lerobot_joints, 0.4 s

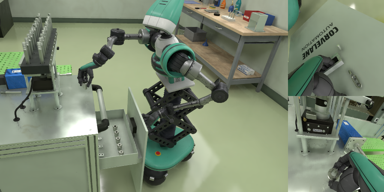R joints 107 -5 -88 72 -128 88 -66, 598 161 415, 17 29 -94, 86 -51 0, 19, tips 15 25 124, 21 62 126, 4 55 126, -12 53 122, -28 55 109. L joints -51 28 -16 125 80 31 113, 284 221 157, 97 1 23, -23 0 97, 78, tips 15 0 125, 21 -93 125, 4 -93 125, -12 -94 122, -27 -92 108. Torso joints 168. Camera 602 1276 1041, -26 -81 -53, -96 26 8
{"right_j1.pos": 107.2, "right_j2.pos": -5.0, "right_j3.pos": -87.8, "right_j4.pos": 71.5, "right_j5.pos": -127.5, "right_j6.pos": 87.9, "right_j7.pos": -66.2, "right_grip.pos": 20, "right_thumb_x.pos": 15.5, "right_thumb_y.pos": 24.5, "right_thumb_z.pos": 124.3, "right_index_x.pos": 21.0, "right_index_y.pos": 62.0, "right_index_z.pos": 125.6, "right_middle_x.pos": 3.7, "right_middle_y.pos": 55.3, "right_middle_z.pos": 125.5, "right_ring_x.pos": -12.3, "right_ring_y.pos": 52.6, "right_ring_z.pos": 121.9, "right_little_x.pos": -28.0, "right_little_y.pos": 54.7, "right_little_z.pos": 109.1, "left_j1.pos": -51.2, "left_j2.pos": 27.8, "left_j3.pos": -15.9, "left_j4.pos": 125.3, "left_j5.pos": 79.7, "left_j6.pos": 30.9, "left_j7.pos": 113.2, "left_grip.pos": 81, "left_thumb_x.pos": 15.1, "left_thumb_y.pos": -0.1, "left_thumb_z.pos": 124.7, "left_index_x.pos": 20.8, "left_index_y.pos": -93.2, "left_index_z.pos": 125.3, "left_middle_x.pos": 3.9, "left_middle_y.pos": -93.1, "left_middle_z.pos": 125.2, "left_ring_x.pos": -12.3, "left_ring_y.pos": -93.6, "left_ring_z.pos": 121.7, "left_little_x.pos": -27.2, "left_little_y.pos": -92.0, "left_little_z.pos": 107.9, "t1.pos": 167.6}

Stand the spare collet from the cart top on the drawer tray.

{"right_j1.pos": 107.3, "right_j2.pos": 1.4, "right_j3.pos": -85.8, "right_j4.pos": 95.9, "right_j5.pos": -126.4, "right_j6.pos": 92.1, "right_j7.pos": -62.7, "right_grip.pos": 4, "right_thumb_x.pos": 17.0, "right_thumb_y.pos": 41.9, "right_thumb_z.pos": 120.1, "right_index_x.pos": 20.6, "right_index_y.pos": 51.2, "right_index_z.pos": 122.5, "right_middle_x.pos": 4.3, "right_middle_y.pos": 48.9, "right_middle_z.pos": 122.6, "right_ring_x.pos": -12.3, "right_ring_y.pos": 52.6, "right_ring_z.pos": 121.9, "right_little_x.pos": -27.9, "right_little_y.pos": 54.7, "right_little_z.pos": 109.1, "left_j1.pos": -52.0, "left_j2.pos": 28.0, "left_j3.pos": -15.6, "left_j4.pos": 126.2, "left_j5.pos": 79.7, "left_j6.pos": 31.4, "left_j7.pos": 113.5, "left_grip.pos": 66, "left_thumb_x.pos": 15.2, "left_thumb_y.pos": -0.7, "left_thumb_z.pos": 124.5, "left_index_x.pos": 21.2, "left_index_y.pos": -79.9, "left_index_z.pos": 125.6, "left_middle_x.pos": 4.1, "left_middle_y.pos": -84.7, "left_middle_z.pos": 125.2, "left_ring_x.pos": -13.3, "left_ring_y.pos": -92.7, "left_ring_z.pos": 121.7, "left_little_x.pos": -25.3, "left_little_y.pos": -80.8, "left_little_z.pos": 110.6, "t1.pos": 167.7}
